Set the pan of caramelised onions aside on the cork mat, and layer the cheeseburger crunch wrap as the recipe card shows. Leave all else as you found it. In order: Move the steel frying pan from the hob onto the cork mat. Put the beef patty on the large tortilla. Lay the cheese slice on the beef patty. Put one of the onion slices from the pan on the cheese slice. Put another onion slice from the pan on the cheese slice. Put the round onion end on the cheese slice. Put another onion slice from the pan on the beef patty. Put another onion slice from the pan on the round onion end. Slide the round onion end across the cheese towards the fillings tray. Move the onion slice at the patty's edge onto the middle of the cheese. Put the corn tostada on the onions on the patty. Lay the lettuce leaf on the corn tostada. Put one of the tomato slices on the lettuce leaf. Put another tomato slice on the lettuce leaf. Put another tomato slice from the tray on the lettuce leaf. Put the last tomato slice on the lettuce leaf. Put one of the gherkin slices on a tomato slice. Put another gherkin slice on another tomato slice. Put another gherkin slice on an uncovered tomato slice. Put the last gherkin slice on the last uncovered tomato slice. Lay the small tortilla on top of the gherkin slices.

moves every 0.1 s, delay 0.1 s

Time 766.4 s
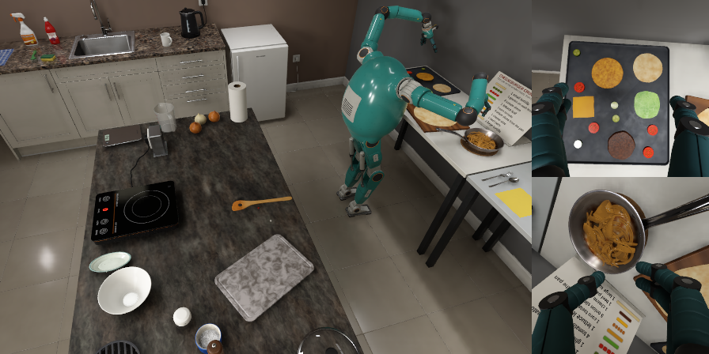C543 R809772672534594497417531546040t500471646i512528647m488528646e752736612 L794747855544589512527500404126t500575645i512426647m488426647e694689850

hold
hold
hold
hold
hold
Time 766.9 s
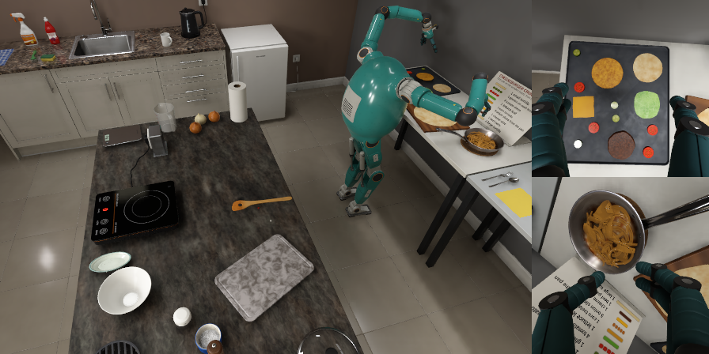C543 R810772672534594497417531546040t500471646i512528647m488528646e752736612 L794748855544589512527500404126t500575645i512426647m488426647e694689850

hold
hold
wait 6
L492510497499500502500
L484521493499500505500
L476530490498500508500
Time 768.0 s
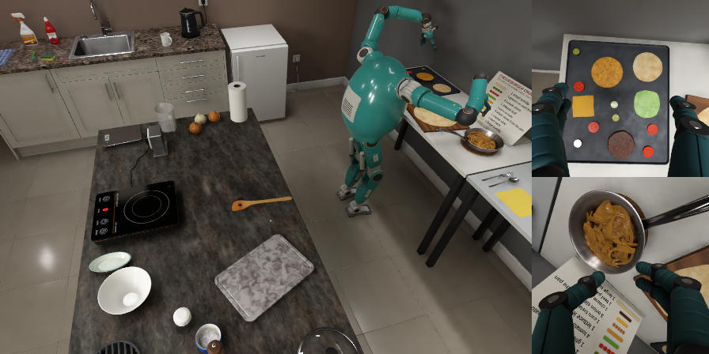C543 R810772672534594497417531546040t500471646i512528647m488528646e752736612 L792751854542590512527500404126t500575645i512426647m488426647e693689851

L471536488497500509500
L469539488497500510500
L469540487497500510500
L469540487497500510500
L469539487497500510500
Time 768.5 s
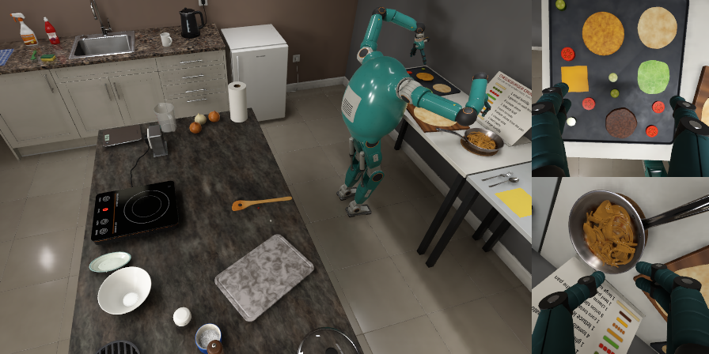C543 R810772672534594497417531546040t500471646i512528647m488528646e752736612 L777769848527596508527500404126t500575645i512426647m488426647e690691854

L469539488498500510500e501509506
L469540488498500510500e504509505
L469539487497500510500
L471537487497500509500
L477530490497500507500
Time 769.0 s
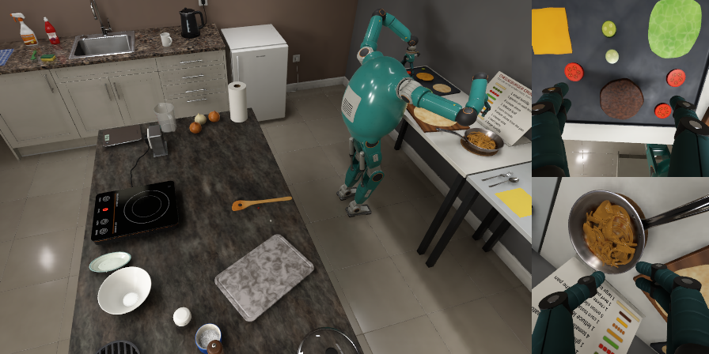C543 R810772672533594497417531546040t500471646i512528647m488528646e753736612 L759791841509600503527500404126t500575645i512426647m488426647e692695856

L482522493498500506500
L490512496
hold
hold
hold
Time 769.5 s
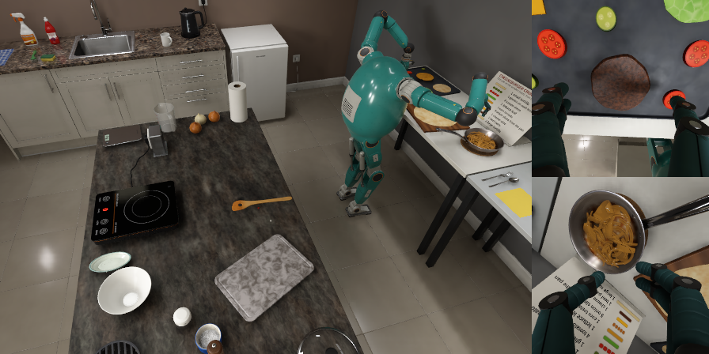C543 R810772672534594497417531546040t500471646i512528647m488528646e753736612 L751801837500600500527500404126t500575645i512426647m488426647e695697856

L500510499
L499521497
L499526497501500501500
L499525498
L500520499
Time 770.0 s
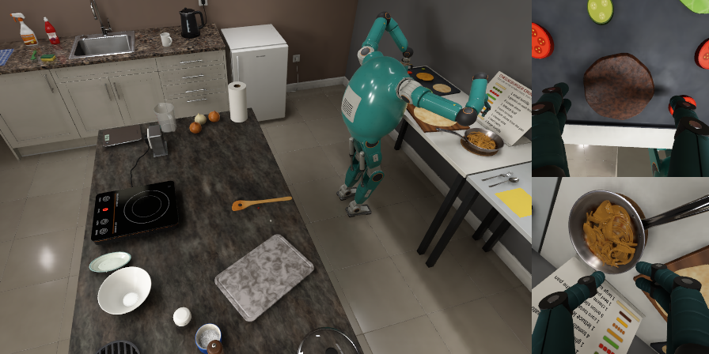C543 R810772672533594497417531546040t500471646i512528647m488528646e753736612 L750812836499600501527501404126t500575645i512426647m488426647e702700854

L500515500
L500511500
L500508500e503506501
L500505500
hold
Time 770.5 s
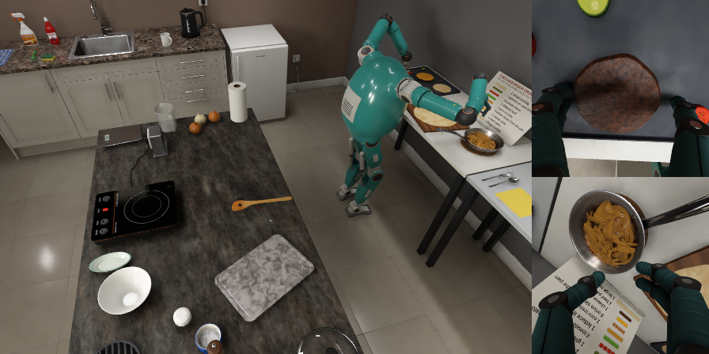C543 R809772672534594497417531546040t500471646i512528647m488528646e752736612 L750816836500600501527501404126t500575645i512425646m488425646e704702854

hold
hold
Lt500495500i500505500m500505500
Lt500488500i500513500m500513500
Lt500487501i500514501m500514501
Lt500485501i500515501m500515501
